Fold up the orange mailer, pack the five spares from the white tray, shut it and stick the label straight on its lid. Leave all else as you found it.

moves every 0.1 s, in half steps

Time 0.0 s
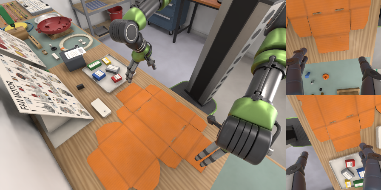C554 R501613369500600500416500446126t500425646i512574647m488574647e535531425 L566623283500600500584500554126t500575645i512426647m488426647e600539340

R501498504t500501500i500499500m500499500 L501498504t500499500i500501500m500501500
R487502516494518503500t500509500i500491500m500491500 L487500508493486507500t500491500i500509500m500509500
R463510535487544506500t500512500i500488500m500488500 L467506518481462519500t500488500i500512500m500512500
R450514563483568507500t500511500i500489500m500489500 L453506536474438527500t500489500i500511500m500511500
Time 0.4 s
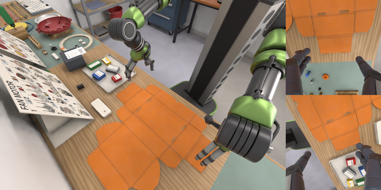C554 R498614370498600497410497456112t500435646i512563647m488563647e535533428 L563624283496600495579506561112t500565646i512436647m488436647e601540341

R450512590485582505500t500510499i500490499m500490499 L453502557475422531500t500489500i500511500m500511500
R464504610487586498500t500511500i500489500m500489500 L460492576485414529500t500489500i500511500m500511500
R480498619490586491500t500511500i500489500m500489500 L471486590494410525500t500489500i500511500m500511500
R497492624491584485500t500512500i500488500m500488500 L484480606506410521500t500489500i500511500m500511500
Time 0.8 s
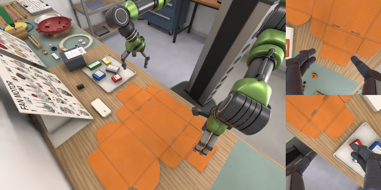C554 R492615386496600492400496500086t500448646i512551647m488551647e539545446 L557623294487597482543522588087t500553646i512449647m488449647e609549354

R514488628493582481500t500511500i500489500m500489500 L494476621517410517500t500489500i500511500m500511500
R530484629494580477500t500511500i500489500m500489500 L501472634527412516500t500489500i500511500m500511500
R547478630495578472500t500511500i500488500m500488500 L507466645535416512500t500489500i500511500m500511500
R560472626493578471500t500512500i500488500m500488500 L510462653540420509500t500489500i500512500m500512500
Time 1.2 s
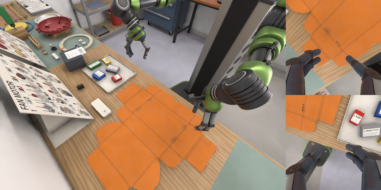C554 R496613405504599489409509541059t500461646i512537647m488537647e549553462 L556619314487598488497512599061t500539646i512462647m488462647e619555368

R571466620493576469500t500512500i500488500m500488500 L512456654544426507500t500488500i500512500m500512500
R582460610488576468500t500507499i500495499m500495499 L514452654548432506500t500496499i500503499m500503499
R590450598486576466500t500503500i500497500m500497500 L518448651549440504500t500488497i500509498m500509498
R580454576489562471500t500506499i500495499m500495499 L521444647551448501500t500496499i500503499m500503499
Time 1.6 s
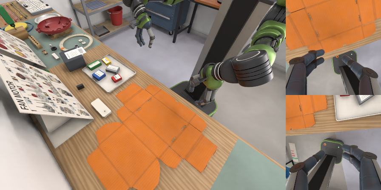C554 R506608420513597480431523569043t500470645i512530646m488530646e567558476 L558613334485599503466492594044t500531645i512469646m488469646e629558381

R554468545493540481500t500513497i500490498m500490498 L522438642553454499500t500489498i500509499m500509499
Rt500504499i500497499m500497499 L520446614544466498500t500502501i500499501m500499501
Rt500496501i500502501m500502501 L513464575530480499500i500499501m500499501
R502498502
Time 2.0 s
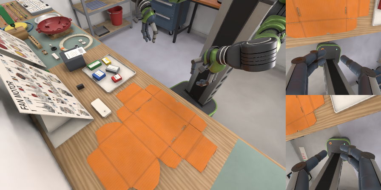C554 R513604425517595475446531578035t500474645i512526646m488526646e576558479 L561604354483596524447471580037t500527645i512473646m488473646e638558390

hold
hold
hold
hold
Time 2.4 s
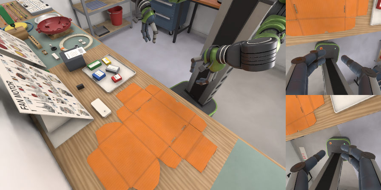C554 R513604425517595475446531579039t500471646i512527647m488527647e576558479 L561604355483595526447469579039t500528645i512473646m488473646e638558390

hold
hold
R503500504 L502500502
hold
hold
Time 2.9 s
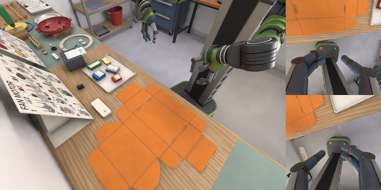C554 R513604426517595475446531579039t500471646i512527647m488527647e576558479 L561604355483595526447469579039t500528645i512473646m488473646e638558390

L504498501
hold
hold
hold
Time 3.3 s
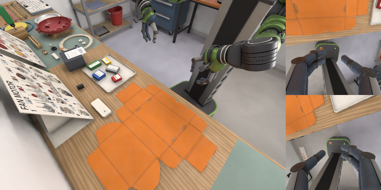C554 R513604426517595475446531579039t500471646i512527647m488527647e577558479 L561604355483595526447469579039t500528645i512473646m488473646e639558391

B501501501
B508506509
B520516522
B532527535
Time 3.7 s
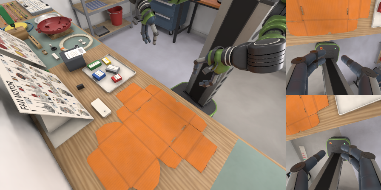C554 R512603417518595474443531576039t500471646i512527647m488527647e574558474 L563603349482595524444470577039t500528645i512473646m488473646e638558387

B540535543
B543537547
B540534545
B532527536
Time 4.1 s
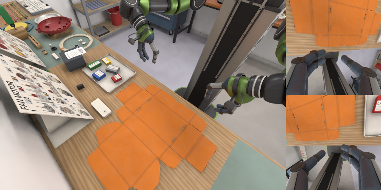C554 R510604379521595479434530569039t500471646i512527647m488527647e565558447 L569605317479595523434469569039t500528645i512473646m488473646e639558369

B520517522
hold
hold
hold
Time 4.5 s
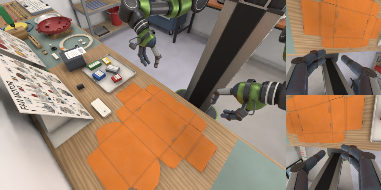C554 R511604375522595478432531567039t500471646i512527647m488527647e563558439 L572603315478595522433469567039t500528645i512473646m488473646e641558364

hold
hold
hold
hold
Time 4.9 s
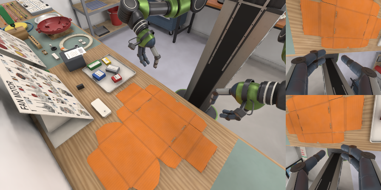C554 R511604374522595479432531567039t500471646i512527647m488527647e563558439 L571604313479595522433469567039t500528645i512473646m488473646e640558363

hold
hold
hold
hold
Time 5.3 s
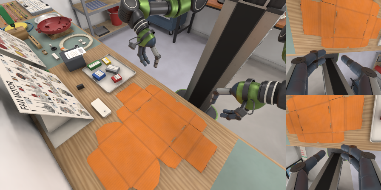C554 R511604374522595478432531567039t500471646i512527647m488527647e563558439 L572604314478595522433469567039t500528645i512473646m488473646e641558363

hold
hold
hold
R502500502 L502502502
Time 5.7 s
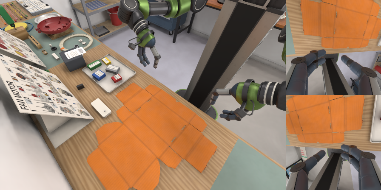C554 R511604374522595479432531567039t500471646i512527647m488527647e563558439 L571604314479595522433469567039t500528645i512473646m488473646e640558363

R503510504e500512500 L503510504e500512500
R503528504e500528500 L502526502e500528500
R500548502e500544500 L502546502e500544500
R500564500e500554500 L500564500e500554500
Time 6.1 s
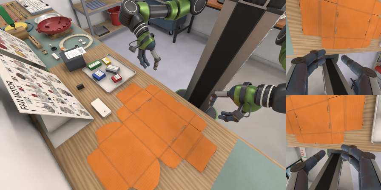C554 R511608374522595478432531567039t500471646i512527647m488527647e563561439 L572608314479595522433469567039t500528645i512473646m488473646e641561363

R500568500e498558500 L500568500e500558500
R502564500e500560500 L500564502e500560500
R502560502e500560500 L502560502e500560500
R502558502e500560500 L502558502e500560500
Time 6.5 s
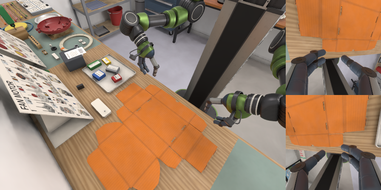C554 R511617374522595478432531567039t500471646i512527647m488527647e563570439 L571617314479595522433469567039t500528645i512473646m488473646e641570363

R502558502e500560500 L502558502e500560500
R500558502e500560500 L500558502e500560500
R500550502e500560500 L500550500e500560500
R500536502e500550500 L500536500e500552498
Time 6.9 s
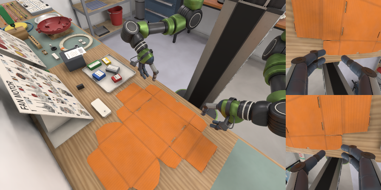C554 R511627374522595478432531567039t500471646i512527647m488527647e563579439 L571627314479595522433469567039t500528645i512473646m488473646e641579363

hold
hold
L502502502
hold
hold
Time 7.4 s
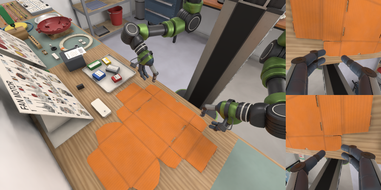C554 R511629374522595478432531567039t500471646i512527647m488527647e563583439 L571628314478595522433469567039t500528645i512473646m488473646e640583363

R501532494 L502534498
R502562489 L503564495500498500500
R502576489 L503578495
R503570491 L502570498
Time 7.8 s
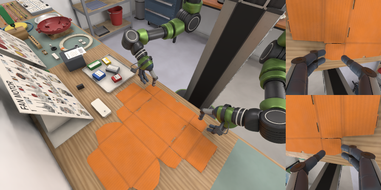C554 R511637373522595479432531567039t500471646i512527647m488527647e562583438 L572637313479595522432469567039t500528645i512473646m488473646e640583363

R503552495 L500552502
R506536497 L499536504
R509520494498500498500 L493520509500500502500
R512510490497500496500 L490510512503500504500
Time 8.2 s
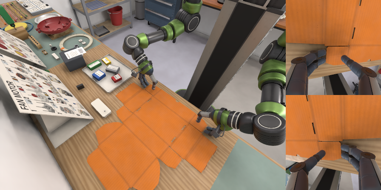C554 R511642372522595478432531567039t500471646i512527646m488527646e561583438 L571642313478595522432469567038t500528645i512473646m488473646e640583362

R512506490495500495500 L490506512505500507500
R509506492492500491500 L493504509510500509500
R504504499485500482500 L499504504517500515500i500499501m500499501
R501504504475500474500 L504502501524500524500
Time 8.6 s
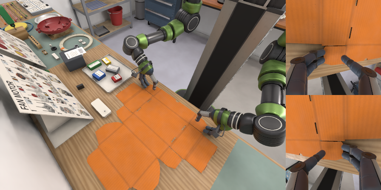C554 R512641371526593474434537565040t500471646i512529646m488529646e561583438 L570641314474593526434463565040t500528645i512471646m488471646e640583362

R497502507470500469500 L506500497529500529500i500500501m500500501
R495498507468498467500 L508498497532500533500
R497494507473498474500 L506494497527500526500
R501486504481500481500 L504488499519500519500m500501501
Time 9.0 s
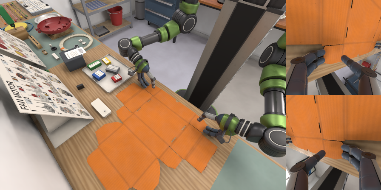C554 R511640372539584462440555558040t500471646i512529646m488528646e556583436 L571640313461584538440445558040t500528645i512471647m488471647e637583359

R504474499 L499474504i500501501
R507460495 L495460509
R513450492 L492450514m500503500
R518450489i500496500m500496500 L487450518i500504499
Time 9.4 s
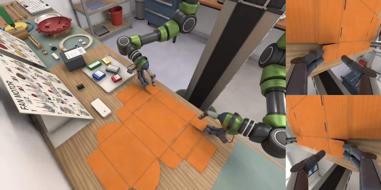C554 R512635371541581459442558557044t500471646i512532647m488532647e557583436 L570635314458581540442442557043t500528645i512468648m488468648e638583359

R525452481 L482452523i500505499m500505499
R530454475i500494499m500494499 L474454529i500507499m500507499
R537458469i500493499m500492499 L470458536i500508498
R539468467500498498500i500492499 L468466538502500502500i500508498m500509498
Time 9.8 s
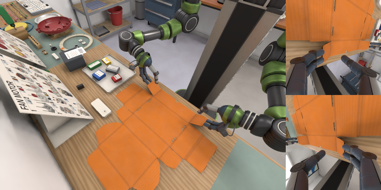C554 R515627368541582460441557557041t500471646i512530647m488530647e559583437 L567627317459582540441443557041t500528645i512471647m488471647e639583361

R523490482507500505500i500492499m500492499 L481490521495500495500i500508499
R502514502515500514500 L502512502487500486500m500505500
R487532518524500522500i500499500 L520532486478500475500m500501501
R480544526529500529500i500502501m500502501 L525544480471500471500i500498501m500498501
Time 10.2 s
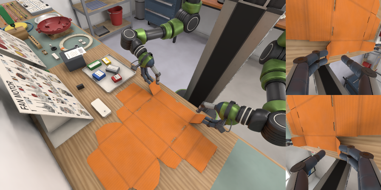C554 R515628368534588467437548562034t500471646i512522645m488522645e561583438 L567628317466588534437452561034t500528645i512478645m488478645e640583362

R480556524534500533500i500503502m500503502 L525556480466500465500i500496502m500497502
R483564521534500535500i500504502m500504502 L522562484466500465500i500496501m500496501
R489550516525500526500 L516548489473500474500i500497501m500497501
Ri500502500m500502500
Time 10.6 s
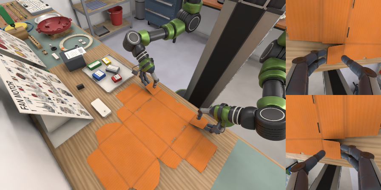C554 R512637371521596481432528567038t500471646i512526647m488526647e562583439 L570637314480596520431472567038t500528645i512474647m488474647e641583363

L506510497
R501502504503500504500 Li500499500m500499500
hold
hold
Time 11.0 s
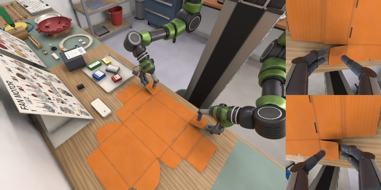C554 R512638372517597483431524568039t500471646i512527647m488527647e563583439 L571638314482597517431476568039t500528645i512472647m488472647e641583364

hold
R505514495507500507500 L497514505493500493500
R512528488513500514500 L490528512487500486500
R521532480517500517500 L481532519483500483500
R528524475515500516500 L474524527483500485500
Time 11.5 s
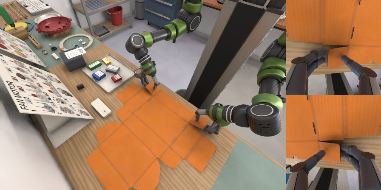C554 R513641370512599488430517569039t500471646i512527647m488527647e563583439 L570641315488598512430483569039t500528645i512472647m488472647e642583364

R531510470510500510500 L471510531488500490500
R533500470 L469500534
R531488470500500500500 L471488531500500500500
R530478473495500497500 L474478527505500505500
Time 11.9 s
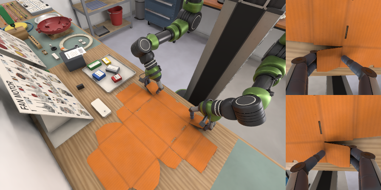C554 R517642366508599493429511570040t500471646i512528647m488528647e564583440 L565642319492599507429489569039t500528645i512472647m488472647e643583364

R530470475493500493500 L481470519508502509500
R532466474488502490500 L488466510510502510500
R538464471483504485500 L496464501515504516500
R541462469478506479500 L499462494522506521500
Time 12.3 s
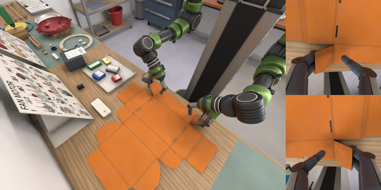C554 R522638362512598488430517569040t500471646i512528647m488528647e564583441 L562637321488598512430483570040t500528645i512472647m488472647e643583363

R543460466471506473500 L501462494529506527500
R543462466466506467500i500499499m500500499 L498462498534506531500i500501499
R543472464464504466500 L488472510534504533500
R542486462466502467500 L476484524534502533500
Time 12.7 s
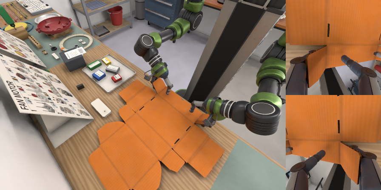C554 R528632356526592472436538567043t500471646i512531647m488530647e566583442 L562632321474593528436462567042t500528645i512469647m488470647e640583362

R540502461468502469500i500495499m500497500 L468502536532502531500i500504499m500503499
R538516463471500474500 L466516540529500527500i500506499
R531524468478500479500i500495499 L471524533522500521500i500505499m500502499
R524528476483500485500i500496500 L478528526517500515500i500504500m500501500
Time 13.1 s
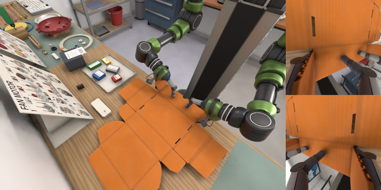C554 R534633350539582459444557560040t500471646i512528646m488527646e565583442 L557633326461582542444443560039t500529645i512472646m488473646e639583361

R519528482m500501500 L483528521i500504500m500500501
R516526489 L489526516
R508506497498500500500i500494500 L495506509500500500500
R499484506503500504500t500501500i500496500 L504484499495500497500i500507500
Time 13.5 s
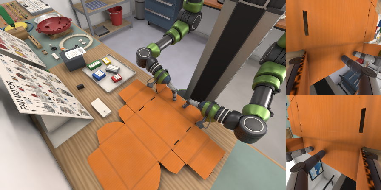C554 R536636348542579455447561558044t500471646i512533647m488530647e564583441 L555636328458579545446438557042t500529645i512468646m488470647e639583360

R487466518510498510500t500505499m500495500 L516468487488500492500i500509500m500503499
R475462531517498515500t500509498i500492499m500492499 L528462475483502485500m500503499
R465470543522498521500t500511497i500492498m500492498 L540470463478502479500i500506500m500502499
R455480544524500522500t500508498i500496499m500497499 L542478450476500478500
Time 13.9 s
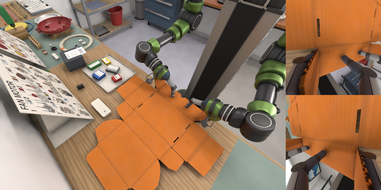C554 R533632352538584460443555561035t500474645i512528646m488525646e565583442 L558632325463584540443445561038t500529645i512475647m488473646e639583361

R438486527522500521500t500504499i500499500m500501500 L523484433478500479500i500502500m500499500
R418486506519500519500t500501500i500502501m500503501 L500484417481500481500
R393488494517500517500t500500501i500500501m500500501 L486486393483500485500i500499499
R376490487517500515500t500497501m500501501 L479492378485500486500i500496500
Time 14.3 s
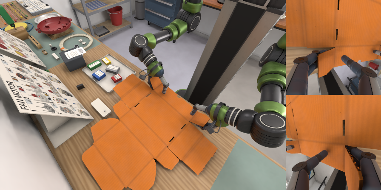C554 R522630355529590469438543566033t500477644i512528646m488526646e561583438 L560630313471591531438458566038t500529645i512477647m488472646e636583356

R372496475514500512500t500494501i500500501m500502500 L467496376488500488500
R377498458510500509500 L450498383490500491500
R385500443507500507500i500501500m500502500 L435498391493500493500i500498500
R390500436505500507500 L427500395493500495500i500499500
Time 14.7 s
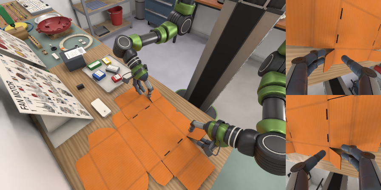C554 R505630350525593474436536568038t500472645i512528647m488527646e547582427 L555630297476593526436464568040t500529645i512473647m488472646e626581340

R391502431 L423502395
R393508431503500506500 L424508399495500497500
R404526437503500506500 L432526410495500497500
R422542448 L444542424
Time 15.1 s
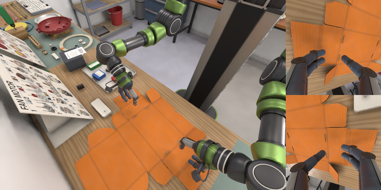C554 R486631339523595477435532569040t500471645i512528647m488528646e531575415 L542631279478595524435467569040t500529645i512472647m488472646e614574324

R450540468 L463540452
L481524475
hold
hold
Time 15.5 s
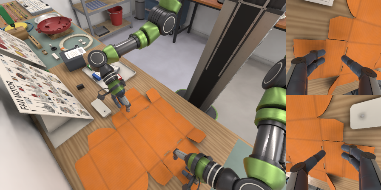C554 R479637334522595478435531569040t500471645i512528647m488528646e524571410 L538637273479595524435469569040t500529645i512472647m488472646e609569317

hold
hold
hold
hold
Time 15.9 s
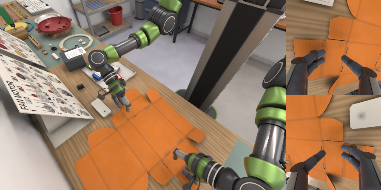C554 R479637335521595477435531569040t500471645i512528647m488528646e524571410 L538637272479595523435469569040t500529645i512472647m488472646e609569317

R500498500
R500498500
hold
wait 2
R531498527502502502500 L528498524498502498500
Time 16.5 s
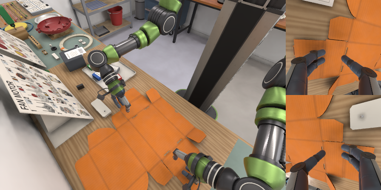C554 R479637334521595477435531569040t500471645i512528647m488528646e524571410 L538637272479595523435469569040t500529645i512472647m488472646e609569317

R562498552505504503500 L555498547495504497500
R590498578505506505500 L579498570493506495500
R602496588505506505500 L589496580493506495500
R607498589505506505500 L589498582493506495500
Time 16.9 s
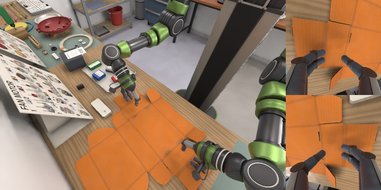C554 R491637345518596479436528572040t500471645i512528647m488528646e537578420 L548636282481596520436473572040t500529645i512472647m488472646e617576327

R608500583507506505500 L585502583493506493500
R611508570512506508500 L574508589490506490500
R613512554516504511500 L558512591487504486500
R595510524516502513500 L531510584485504486500
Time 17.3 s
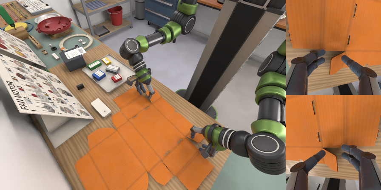C554 R508638355513598485437520575040t500471645i512528647m488528646e554583432 L559638295487598515437480575040t500529645i512472647m488472646e626581342

R573504498516502513500 L502504569485502486500
R547494480507500507500 L484494551493502493500
R532484472500500500500 L478484536500500500500
R524478474490500491500 L478478528509500507500
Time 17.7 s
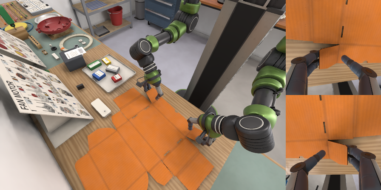C554 R516637353509599489437514576040t500471645i512528647m488528647e559583435 L558637303491599511437485576040t500529645i512472647m488472646e630582349

R522472476485500486500 L480474526515500514500
R523472478481500483500 L480472528519500517500
R523476478477500482500 L482474527524500520500m500501500
R521480478474500478500 L482478525526500522500
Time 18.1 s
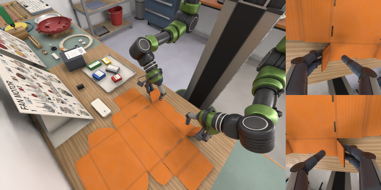C554 R519634349516597481438525574040t500471645i512529647m488528647e559583435 L555634306484597519438475575041t500529645i512471647m488471646e630583349

R519484479472500478500i500499500m500499500 L482482523528500522500
R513488484479500483500 L487488516521500517500i500501499
hold
R506496497 Lm500502500
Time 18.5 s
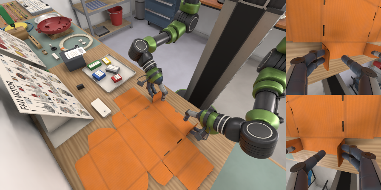C554 R521632346525592470441540571040t500471645i512529647m488528647e559583436 L552632309475592531442460571041t500529645i512471646m488471646e629582348

Li500502500
Ri500498499
Rm500498500
hold
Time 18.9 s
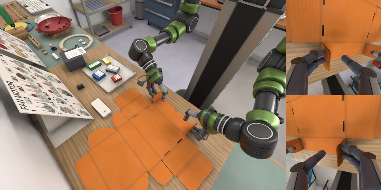C554 R521631346526592469441540570040t500471645i512528646m488528647e559583436 L552631309474591531442459570040t500529645i512472646m488472647e629582348

Ri500498500 Lm500502500
hold
R502498502
hold
Ri500499500
R502500502
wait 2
